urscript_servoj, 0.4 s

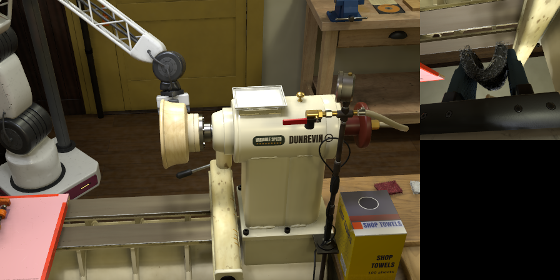R joints -23 -8 20 111 -30 48 82, 655 188 1104, 33 -27 -90, 64 77 0, 40. Camera 1641 -670 1992, -57 58 -58, 73 68 -3
servoj([-0.3948, -0.1358, 0.3499, 1.9411, -0.5283, 0.8433, 1.4233])
rq_move(147)

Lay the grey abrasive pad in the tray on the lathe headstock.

servoj([-0.4228, -0.0995, 0.2825, 1.8198, -0.4761, 1.0014, 1.3837])
